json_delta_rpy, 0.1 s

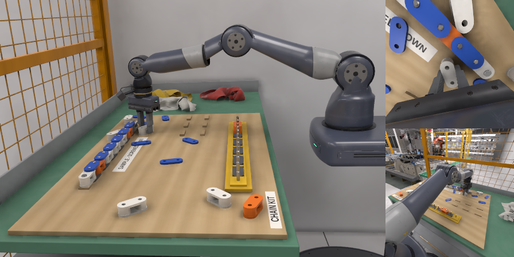R 739 -48 27, 0 -1 -100, 86 -51 1, 28. Base. Camera 398 1256 422, 13 -95 -29, -99 -12 -5

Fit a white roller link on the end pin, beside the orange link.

{"arm": {"grip": 0.00}}
